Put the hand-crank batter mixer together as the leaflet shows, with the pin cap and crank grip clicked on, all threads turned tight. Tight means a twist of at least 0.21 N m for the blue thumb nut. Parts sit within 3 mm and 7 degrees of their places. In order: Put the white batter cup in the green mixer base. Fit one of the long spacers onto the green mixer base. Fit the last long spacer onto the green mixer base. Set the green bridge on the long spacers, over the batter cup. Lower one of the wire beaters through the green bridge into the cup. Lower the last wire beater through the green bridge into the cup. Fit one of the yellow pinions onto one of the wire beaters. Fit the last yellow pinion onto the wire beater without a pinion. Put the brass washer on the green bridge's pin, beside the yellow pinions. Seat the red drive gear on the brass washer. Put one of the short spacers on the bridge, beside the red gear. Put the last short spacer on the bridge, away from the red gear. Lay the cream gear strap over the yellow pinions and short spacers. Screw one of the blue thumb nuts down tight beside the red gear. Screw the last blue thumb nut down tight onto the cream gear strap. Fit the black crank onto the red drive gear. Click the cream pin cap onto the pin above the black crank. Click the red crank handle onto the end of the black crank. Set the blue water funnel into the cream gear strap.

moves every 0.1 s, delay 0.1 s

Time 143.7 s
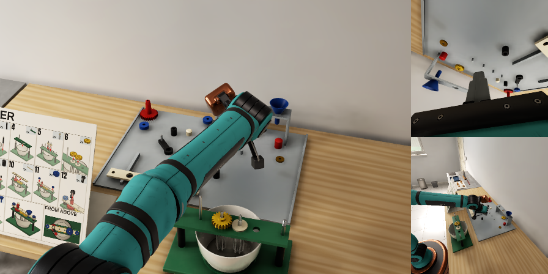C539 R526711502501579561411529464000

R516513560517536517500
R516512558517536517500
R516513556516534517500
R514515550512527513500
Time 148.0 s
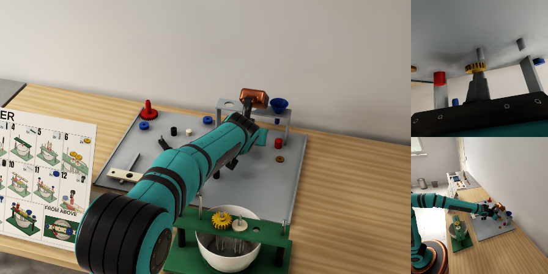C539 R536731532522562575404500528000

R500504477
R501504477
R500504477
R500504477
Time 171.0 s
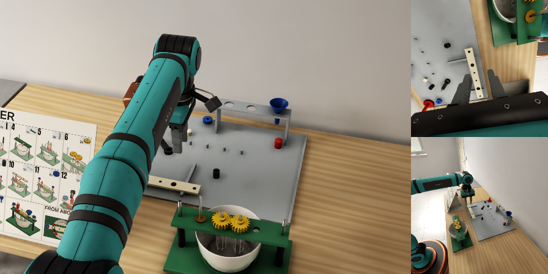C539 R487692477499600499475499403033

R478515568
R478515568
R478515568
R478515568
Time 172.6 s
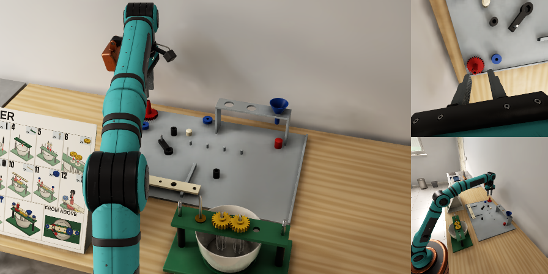C539 R461716565501600499475499403033

R499515502
hold
R501502499
hold
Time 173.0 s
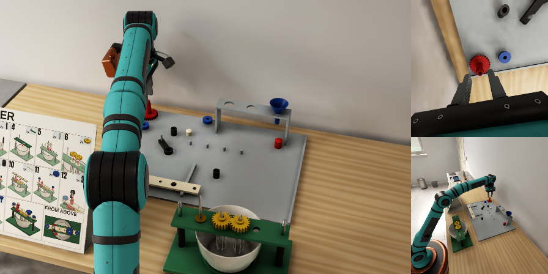C539 R460721566500600500475500403033

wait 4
R501498498
hold
hold
R501503498
R501510498
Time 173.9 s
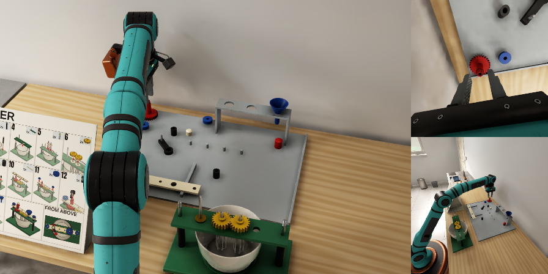C539 R460721566500600500475500403033

R501517498
R501520498
R501520498501500501500
R501516498
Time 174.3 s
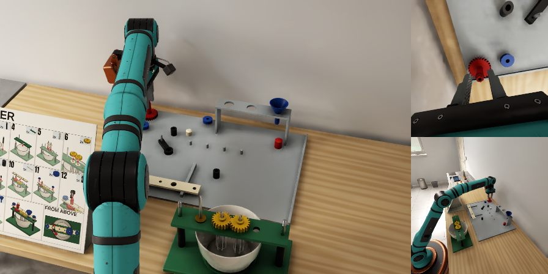C539 R460727566500600499475500403033

R501510498
hold
hold
R500499499
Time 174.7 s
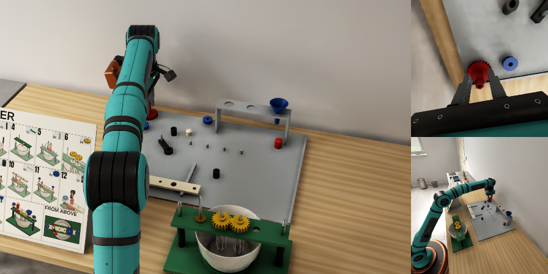C539 R460731566500600500475500403033

R500499499500500500479
hold
hold
hold
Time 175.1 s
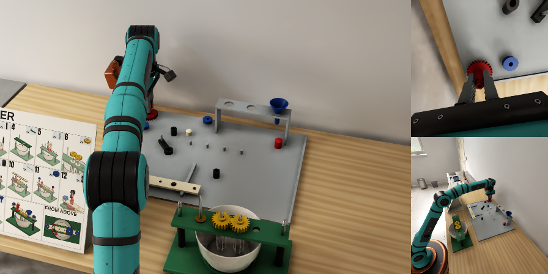C539 R460731566500600500475500403016

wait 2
R501490499
R501480497
R503468490500499500500
R506461480500498500500
R512461463500496500500
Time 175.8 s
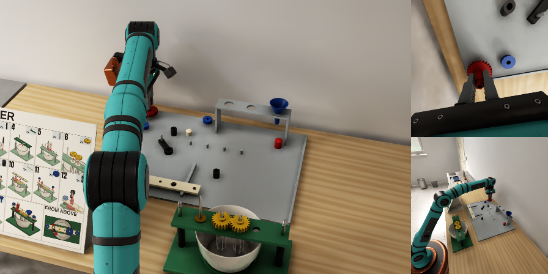C539 R460727565500600500475500403016

R517466448500494500500
R521472436500493500500
R522474432500492500500
R523476431500492500500
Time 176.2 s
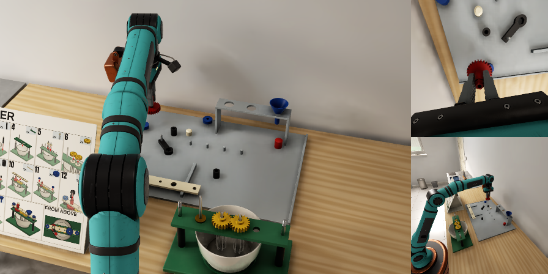C539 R465716552500600500481500402016

R522476431500492500500
R522476431500493500500
R522475431500493500500
R522475431499493500500
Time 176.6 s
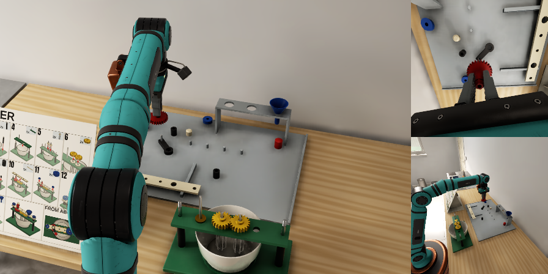C539 R471708530500600501490501401016

R522476432499492500500
R522476431499492500500
R522476431500492500500
R522476431500493500500
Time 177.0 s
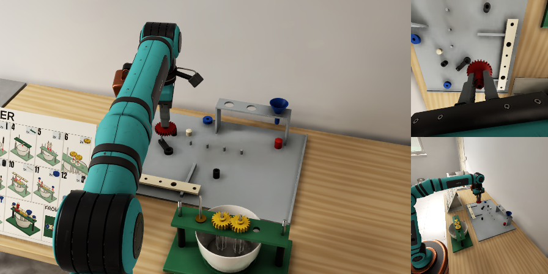C539 R479700505499600500500500400016

R522476431500493500500
R522476432499493500500
R522476432499492499500
R521476432499492499500
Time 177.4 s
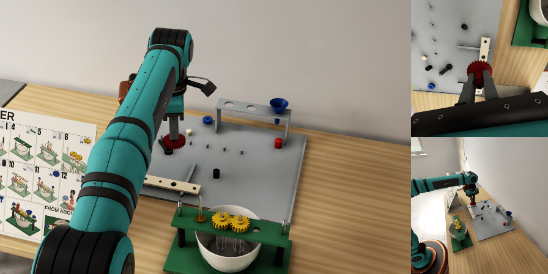C539 R486693483499600501508501400016

R521476431500492500500
R521475431500493500500
R522475431500493500500
R522476432500493499500
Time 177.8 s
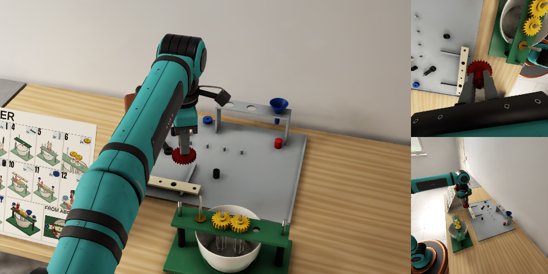C539 R493685461499600501517501401016

R521479434499493499500
R518490443499494500500
R514502454499495500500
R509514472
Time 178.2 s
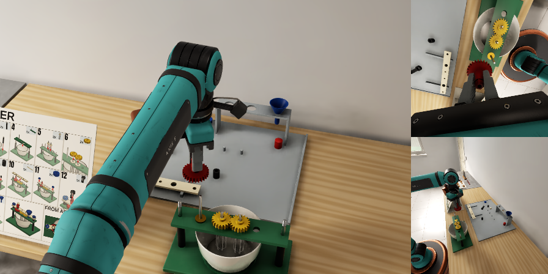C539 R498680442499600501523501403016

R504518485
R501514495
hold
R500502499
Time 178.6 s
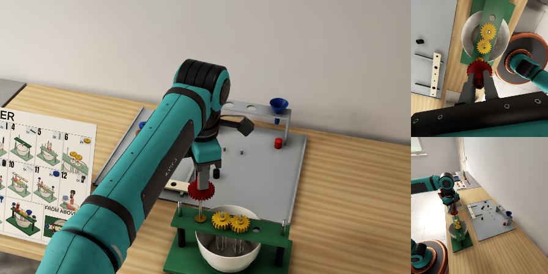C539 R501685435499600500526500403016

hold
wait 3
R499499499
R498499500
hold
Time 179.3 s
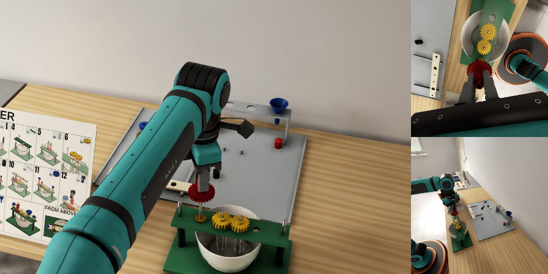C539 R501685435499600500526500403016

hold
hold
hold
R500500499500502500500
R500502499500506500500
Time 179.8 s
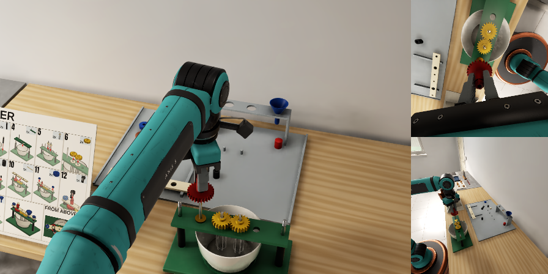C539 R500686436499600500526500403016

R500505499500508500500
R500506499501507500500
R499506498
R499506498
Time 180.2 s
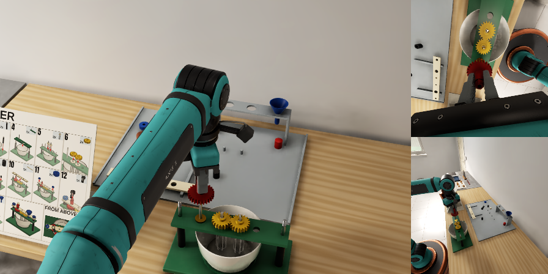C539 R500687436499600501518501402016

R499499499500499500500
R500498500499499500500
hold
hold
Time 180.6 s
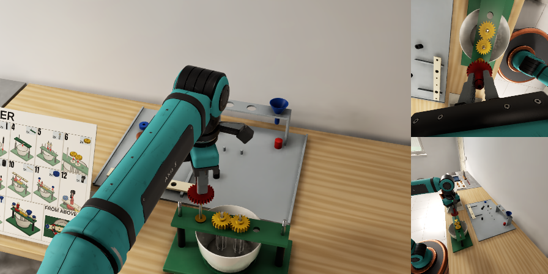C539 R500687436499600500519500402016

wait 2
R499500498
R499501497500501500500
hold
R500500498
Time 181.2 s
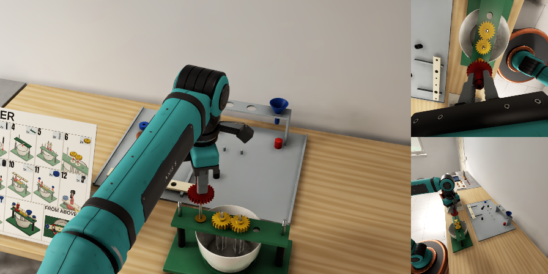C539 R500687435499600500518500402016

R501499499
R501499500
R501499501
R500499501
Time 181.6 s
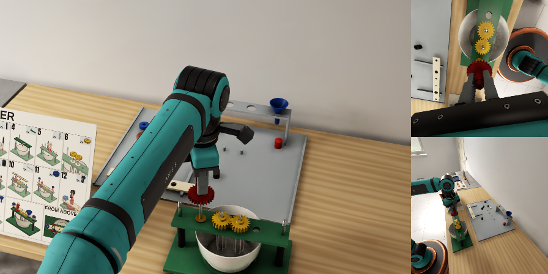C539 R501687435499600500518500402016

R499499501
R498499500
R498499498
R498499497
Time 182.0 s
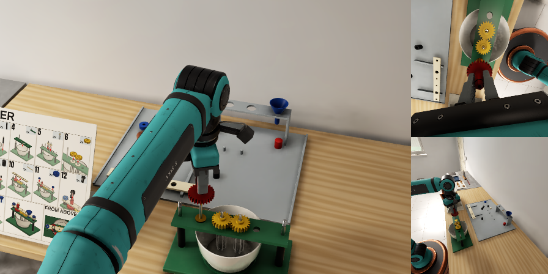C539 R500687436499600500518500402016

hold
R500499497
hold
R501499499
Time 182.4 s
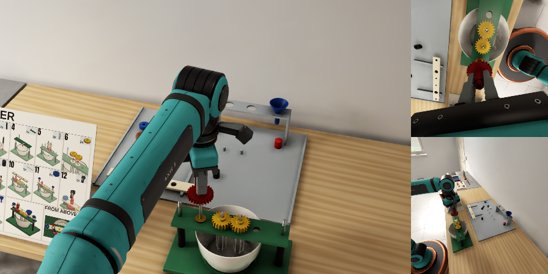C539 R500687435499600500518500402016

hold
hold
hold
hold
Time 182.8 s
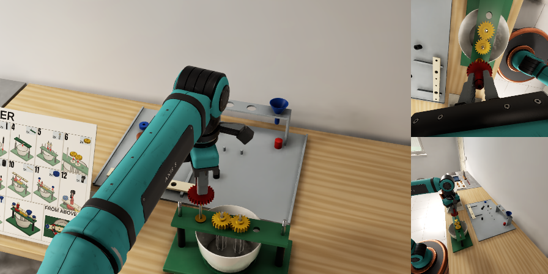C539 R500688435499600500518500402016

R499500499
R499501499
R499503499
R500503499
R500502499501501500500
hold
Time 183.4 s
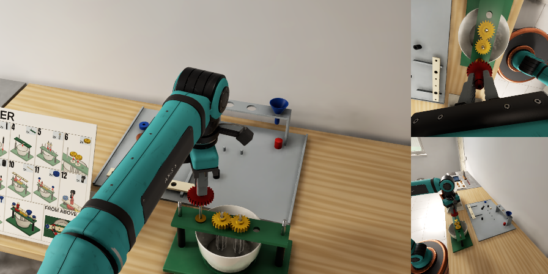C539 R500688435499600500518500402016

hold
R500499499500500500500
hold
hold
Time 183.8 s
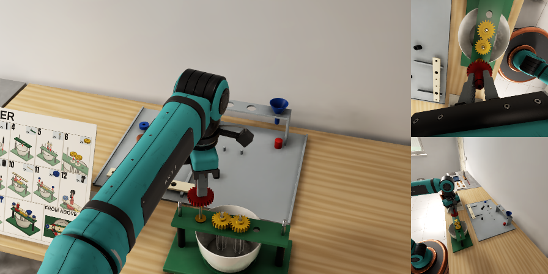C539 R500689435499600501517501401016

R500505499
R500511499
R500519499
R500524499
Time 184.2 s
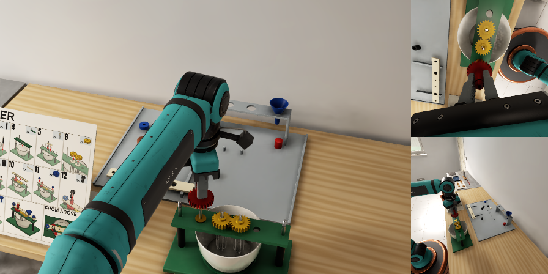C539 R500691435499600500517500402016

R499528499
R500528499
R500524499
R500518499
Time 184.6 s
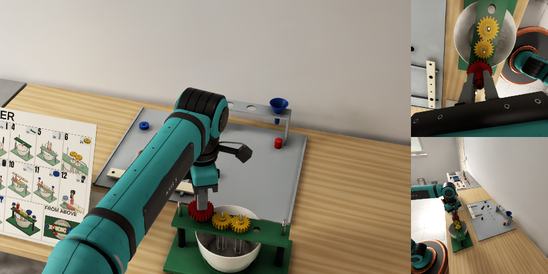C539 R500701435499600500517500402016

R499511499
hold
hold
R500499499
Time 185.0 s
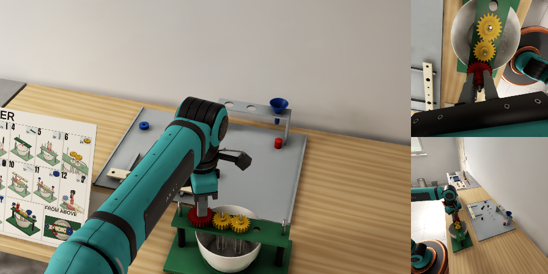C539 R500704435499600500517500402016

hold
hold
R500499499500500500510
hold
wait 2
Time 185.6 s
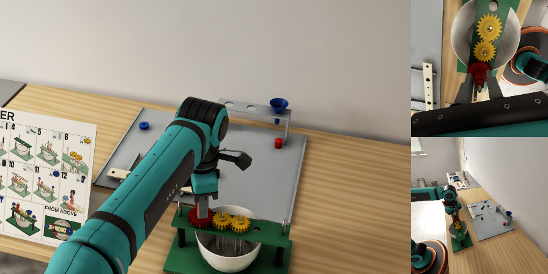C539 R500704435499600500517500402026

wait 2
R499491499500500500506
R499481499
R500466499
R501456502
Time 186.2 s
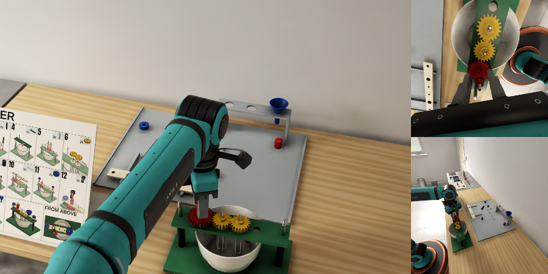C539 R500701435499600500517500402032

R503458515500503500500
R504469530500506500500
R507493546500509500500
R508515555500511500500
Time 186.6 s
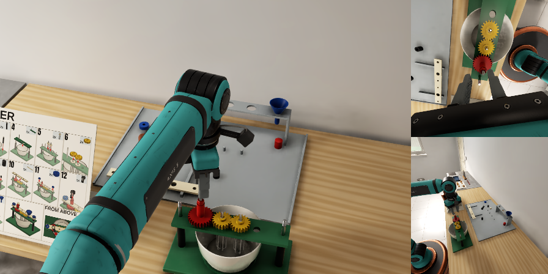C539 R501689439499600500515501401032

R509530559500512500500
R508536560500512500500
R509538560501512500500
R509538560501512499500
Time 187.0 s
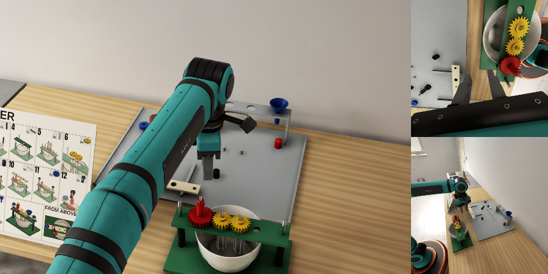C539 R504696457499600500502500400032

R509538560501512499500
R509537561500512499500
R509538561500512500500
R508538559501512500500
